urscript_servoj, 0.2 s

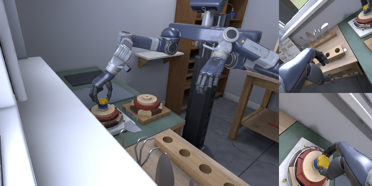R joints 28 98 -96 69 66 -70 65, 662 -181 139, 0 0 -100, 95 -31 0, 36, tips 14 20 124, 25 71 125, 7 71 125, -10 43 55, -22 42 51. L joints 59 94 -58 123 77 -97 61, 412 191 235, 0 0 -100, -100 0 0, 30, tips 15 -24 124, 24 -69 125, 7 -70 125, -10 -40 66, -22 -39 59. Torso joints 479. Base. Camera 1125 443 533, -69 -59 -42, -66 75 4
servoj([0.4939, 1.7118, -1.6723, 1.2105, 1.1556, -1.2152, 1.1409]) # right
rq_move(161) # right
set_thumb([0.014, 0.020, 0.124]) # right
set_index([0.025, 0.071, 0.125]) # right
set_middle([0.007, 0.071, 0.125]) # right
set_ring([-0.010, 0.043, 0.055]) # right
set_little([-0.022, 0.042, 0.051]) # right
servoj([1.0272, 1.6414, -1.0174, 2.1552, 1.3505, -1.7017, 1.0582]) # left
rq_move(175) # left
set_thumb([0.015, -0.024, 0.124]) # left
set_index([0.024, -0.069, 0.125]) # left
set_middle([0.007, -0.070, 0.125]) # left
set_ring([-0.010, -0.040, 0.066]) # left
set_little([-0.022, -0.039, 0.059]) # left
set_torso([0.479])
set_base([0.000, 0.000, 0.0000])

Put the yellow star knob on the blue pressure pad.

servoj([0.3556, 1.7104, -1.6926, 1.0880, 1.1078, -1.4430, 1.4674]) # right
rq_move(162) # right
set_thumb([0.014, 0.019, 0.124]) # right
set_index([0.025, 0.072, 0.125]) # right
set_middle([0.007, 0.072, 0.125]) # right
set_little([-0.021, 0.042, 0.051]) # right
servoj([1.0264, 1.6416, -1.0181, 2.1553, 1.3503, -1.7017, 1.0588]) # left
rq_move(174) # left
set_thumb([0.015, -0.025, 0.124]) # left
set_little([-0.021, -0.039, 0.059]) # left
set_base([0.000, 0.000, 0.0003])
